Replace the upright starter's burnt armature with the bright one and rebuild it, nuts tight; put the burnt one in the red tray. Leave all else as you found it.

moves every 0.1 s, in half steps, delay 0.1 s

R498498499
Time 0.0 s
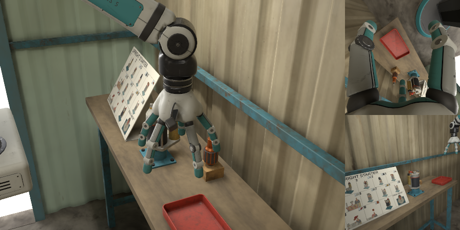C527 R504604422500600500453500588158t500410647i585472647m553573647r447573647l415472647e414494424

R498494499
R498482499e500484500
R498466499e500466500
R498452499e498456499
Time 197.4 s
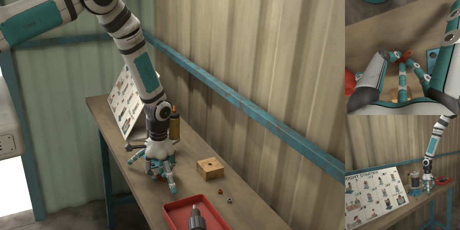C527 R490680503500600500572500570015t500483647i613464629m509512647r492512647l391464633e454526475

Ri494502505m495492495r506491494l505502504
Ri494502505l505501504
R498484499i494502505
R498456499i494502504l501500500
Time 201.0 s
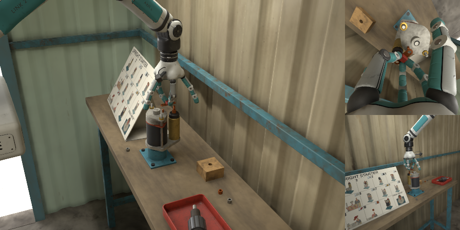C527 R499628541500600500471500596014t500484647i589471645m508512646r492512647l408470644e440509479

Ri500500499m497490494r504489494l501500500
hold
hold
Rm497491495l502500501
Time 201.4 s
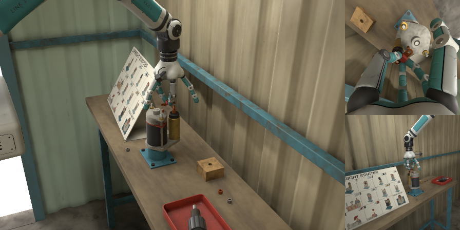C527 R499628542500600500471500596014t500484647i589471645m508512646r492511647l410471645e440508479

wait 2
R499498497500502500500
R500500496500506500500
R500502496500506500500
R500502496
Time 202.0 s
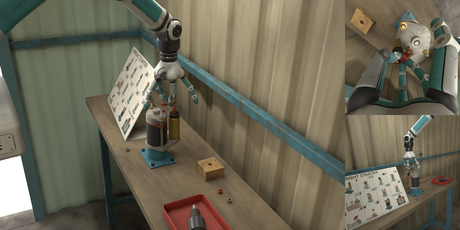C527 R499628541500600500474500597014t500484647i589471645m508512646r492511647l411471646e440509479

R499502497
R499506497
R498508496
R498508496
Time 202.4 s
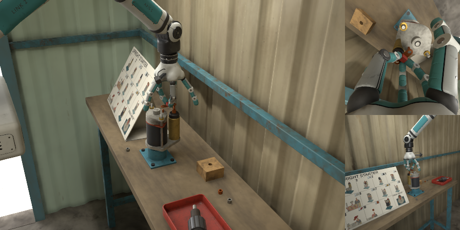C527 R499629541500600500474500597014t500484647i589471645m508512646r492511647l411471646e440509479

R499508497
R499508497
R499508497
R498508496
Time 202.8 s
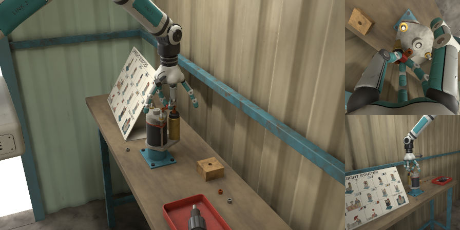C527 R499632541500600500474500597014t500484647i589471645m508512646r492511647l411471646e441511480

R498508496
R499508497i500500501r503489494
R499506497
hold
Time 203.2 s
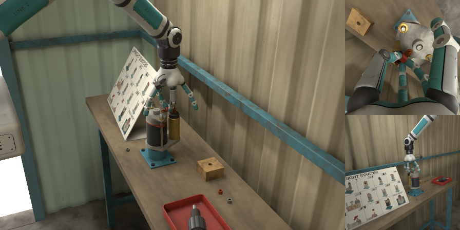C527 R499634541500600500474500597014t500484647i590471645m508512646r492511647l411471646e441512481

hold
hold
R499496497t500506497m499495498r501494497
Rt500501500m500499500r500499500
R499496497t500499500m500501500r500501500
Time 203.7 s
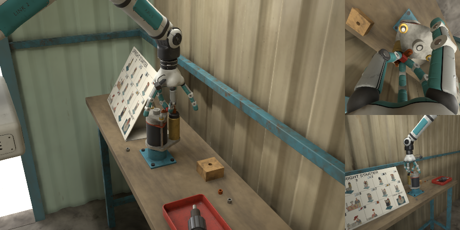C527 R499634541500600500474500597014t500483647i589471645m508512646r492511647l411471646e441512481

Rm500501500r499501500
Rt500499499m501501499
Rr499501499
Rt500495500i502499499m503504500r497504500l498500499
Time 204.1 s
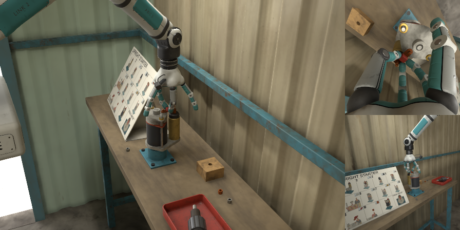C527 R499634541500600500474500597018t500481647i589471645m509514646r491512647l411471646e441512481

Rt500494500i512496493m504505500r495507500l487496493
Rt500496500i517495489l487496492
Ri516495489l487496492
R499496497t500502500i514496489m500500501r501499500l485495488
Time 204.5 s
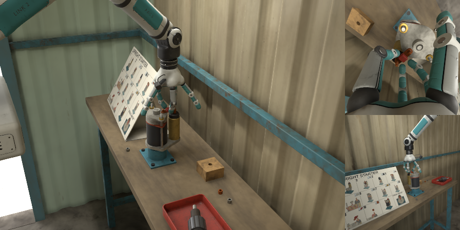C527 R499634541500600500474500597030t500476647i602467638m513518646r487518647l401468640e441512481

R499482497t500502499m500499500l488496491
R500464496500502500500t500506498i502499498m498496499r503496498l495499496
R511464479500508500500t500501500i502499498m500499500r501500500l497499497
R525480459500514500500t500503499i500499500m498498499r502498499l500500499
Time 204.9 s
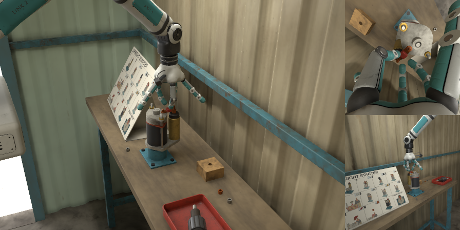C527 R499629541501600500476500597024t500480645i611464631m512516646r488516646l390464631e440510480

R542504439502524501500t500498501i502499498m500501501r499501501l496499496
R554524420500534500500t500499501i501500499
R558540414500542500500l496499496
R560544415500546500500i502500498
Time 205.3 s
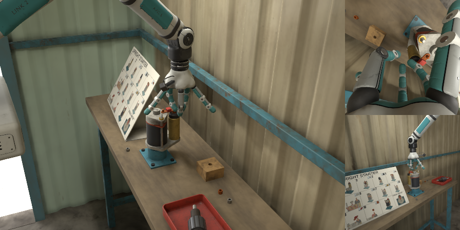C527 R509632527500600500497500600025t500479646i611464631m512517647r488517646l390465632e445509474

R557550415500550500500
R557552415500552500500i504499496
R556554417500552500500
R557556420499552497500
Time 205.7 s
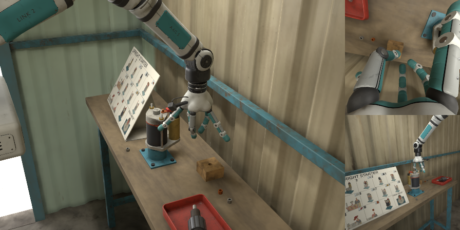C527 R522644509499600500535500594026t500479647i610464631m512517647r488517647l391465632e454515467

R554560420499550497500
R551564421500548500500
R550566427500542500500
R544568436501536498500
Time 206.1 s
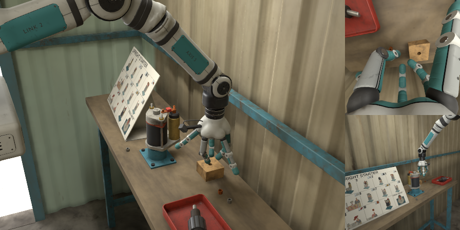C527 R534658492499600500567501574026t500479647i611464631m512517647r488517647l391465632e463526460

R530558455499524497500
R516546474499514497500
R505526489
R499508497500502500500
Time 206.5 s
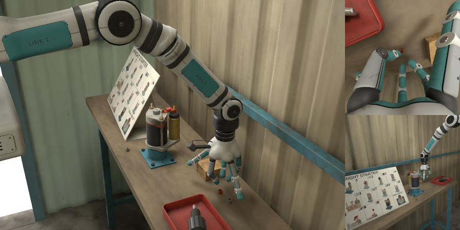C527 R540670484500600500578500562026t500479647i611464631m512517647r488517647l391465632e469538456

hold
hold
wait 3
R498496499
hold
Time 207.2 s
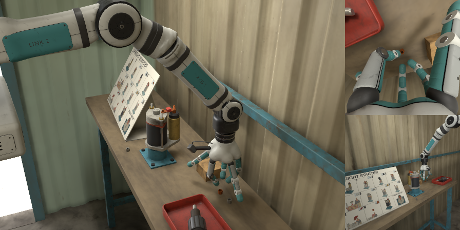C527 R541670484500600500578500562026t500479647i611464631m512517647r488517647l391465632e469540456

hold
hold
R498524496
R498548496
R498550496
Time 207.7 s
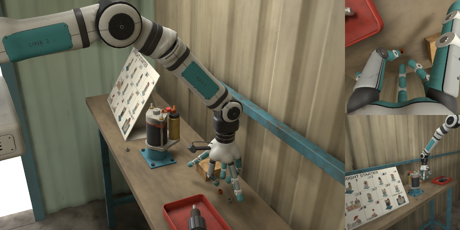C527 R540672484500600500578500562026t500479647i611464631m512517647r488517647l391465632e469541456

R499534497t500502500i502499498m499498500r501499500
R498518499t500505500m497495500r503496500
R498506499t500505500
Rt500505500m497496500r503496500
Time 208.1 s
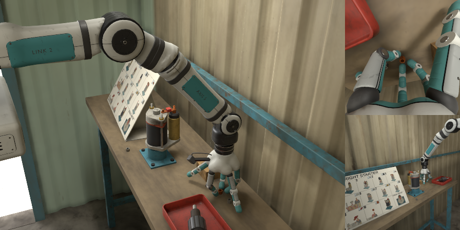C527 R540680484500600500578500562023t500481647i611464631m511515647r488516647l391465633e470549456

R498502496t500505500m496495500r503496500
Rt500505500m497495500r503496500
Rt500506500m496495500r503496500
Rt500502499m498498499r501499499
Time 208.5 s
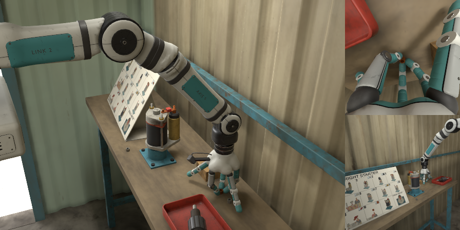C527 R541680484500600500578500562012t500487647i612464630m508511647r491512647l391465633e470549456

Rt500505497i500500499m497496497r503496497l497499497
Rt500509493i497501502m495493494r505492494l500499500
Rt500512493i494502505m493491494r507490494l504501503
R497500498i494502505r506491494l506502504
